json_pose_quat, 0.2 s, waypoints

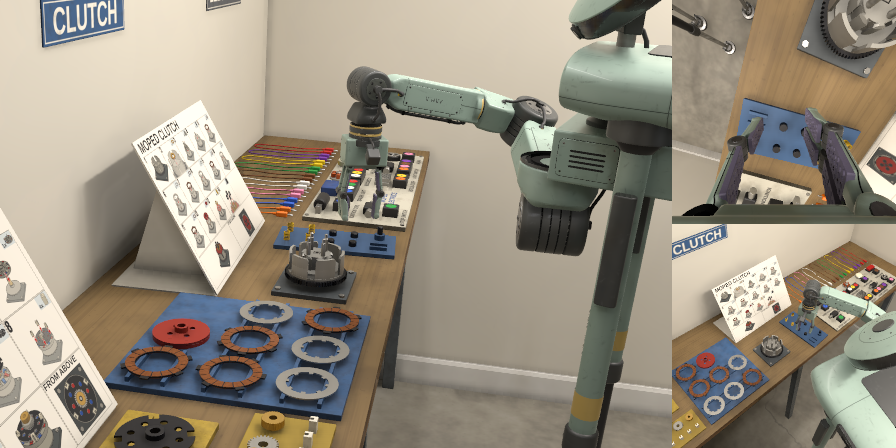R 616 -80 923, 0 1 -100, 79 61 0, 52. Base. Camera -13 1371 1426, 40 -86 -32, -89 -44 6
{"arm": {"position": [0.616, -0.080, 0.923], "rotation": [0.002, -0.443, -0.896, -0.002], "gripper": 0.052}, "base": [0.000, 0.000, 0.000]}

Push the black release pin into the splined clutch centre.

{"arm": {"position": [0.614, -0.132, 0.913], "rotation": [0.000, -0.498, -0.867, 0.002]}}
